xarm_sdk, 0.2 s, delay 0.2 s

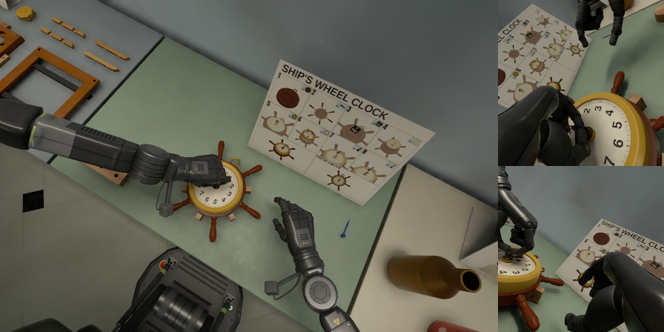R 446 -119 113, 32 50 -81, 72 42 55, 30, tips 14 16 125, 15 77 125, 6 43 74, -10 40 66, -22 39 59. L 436 67 79, 8 -13 -99, -63 76 -15, 0, tips 17 -38 105, 19 -53 107, 7 -45 66, -10 -42 58, -21 -41 53. Base. Camera 302 -70 788, 30 11 -95, 50 -87 6
right.set_servo_cartesian([446.5, -118.8, 112.7, 145.9, -13.3, 129.1])
right.set_gripper_position(262)
right.move_thumb(14.4, 15.8, 124.6)
right.move_index(15.3, 77.3, 125.1)
right.move_middle(6.1, 43.5, 74.5)
right.move_ring(-10.0, 40.1, 66.2)
right.move_little(-21.5, 38.7, 59.2)
left.set_servo_cartesian([435.8, 66.9, 79.4, -171.2, -1.1, -140.3])
left.set_gripper_position(0)
left.move_thumb(17.3, -38.5, 104.9)
left.move_index(19.4, -52.6, 107.1)
left.move_middle(6.8, -44.7, 65.6)
left.move_ring(-9.9, -42.1, 58.4)
left.move_little(-21.4, -41.2, 52.8)
base.move(0.0, 0.0, 0.0)

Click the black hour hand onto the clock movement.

right.set_servo_cartesian([446.4, -118.7, 112.7, 145.9, -13.3, 129.1])
right.set_gripper_position(261)
right.move_thumb(14.6, 16.0, 124.6)
right.move_index(15.3, 77.8, 125.2)
right.move_middle(6.1, 44.0, 74.8)
right.move_ring(-10.3, 40.1, 66.7)
right.move_little(-21.3, 38.6, 59.3)
left.set_servo_cartesian([434.3, 68.1, 68.9, -171.6, -1.2, -140.2])
left.set_gripper_position(1)
left.move_thumb(20.3, -54.5, 95.5)
left.move_index(23.2, -36.8, 96.0)
left.move_middle(6.8, -44.9, 64.5)
left.move_ring(-10.0, -42.4, 57.0)
left.move_little(-21.9, -41.4, 51.6)
